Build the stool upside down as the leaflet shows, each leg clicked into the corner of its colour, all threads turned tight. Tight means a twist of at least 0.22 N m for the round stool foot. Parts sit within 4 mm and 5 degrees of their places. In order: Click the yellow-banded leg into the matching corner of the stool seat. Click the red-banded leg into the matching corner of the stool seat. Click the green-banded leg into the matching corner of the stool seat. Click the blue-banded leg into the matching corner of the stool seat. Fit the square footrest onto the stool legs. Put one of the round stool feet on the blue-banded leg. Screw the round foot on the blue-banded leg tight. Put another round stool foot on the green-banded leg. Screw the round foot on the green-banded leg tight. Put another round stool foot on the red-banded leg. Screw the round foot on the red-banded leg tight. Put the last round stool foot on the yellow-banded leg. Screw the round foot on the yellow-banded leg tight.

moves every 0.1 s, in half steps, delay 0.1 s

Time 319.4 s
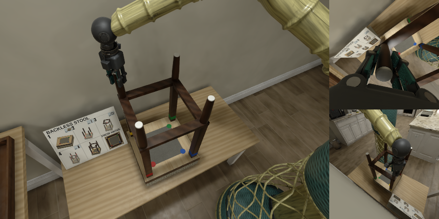C553 R452647399500600500589500454031e565548408

hold
hold
hold
R500496498500500500504
R500476498
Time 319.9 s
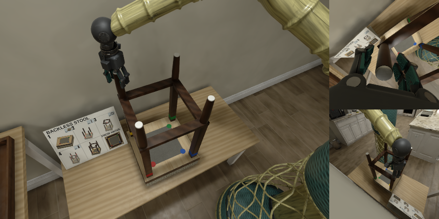C553 R452647398500600500589500454062e565548408

R500450498500500500505
R502426498
R506416497502500502508
R517416494503500506500
R533426490504500515510
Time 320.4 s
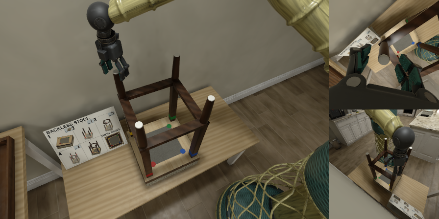C553 R452632398500600501589501454079e569542407

R554444486507500525500
R570462484508500531508
R571472480507498529500
R559478483505498525503
R540486487504500519500e558452501
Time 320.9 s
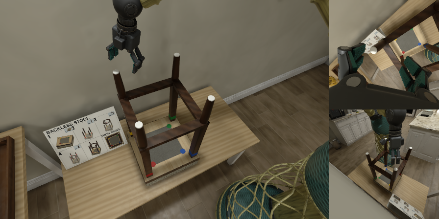C553 R467619395477597507586523455097e591522415

R527490491503500512500e537466494
R515494496e518484498
Re504498500
R498500500500500500500
hold
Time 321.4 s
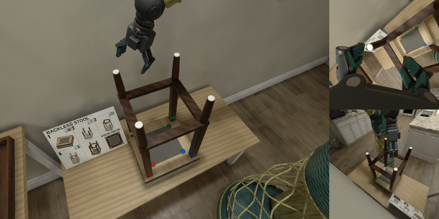C553 R474616393467594509583533456100e600514415

R500498498
hold
hold
hold
hold
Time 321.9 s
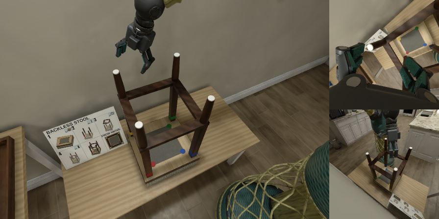C553 R473616393467594509583533456100e600514415

hold
hold
hold
hold
hold
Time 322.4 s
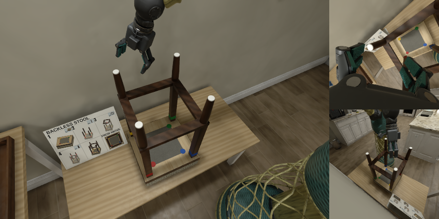C553 R473616393467594509583533456100e600514415

hold
hold
hold
hold
hold
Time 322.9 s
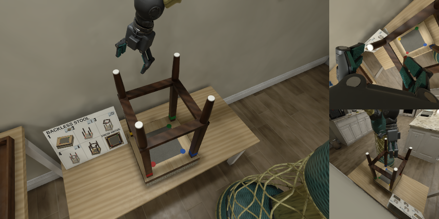C553 R473616393467594509583533456100e600514415

done
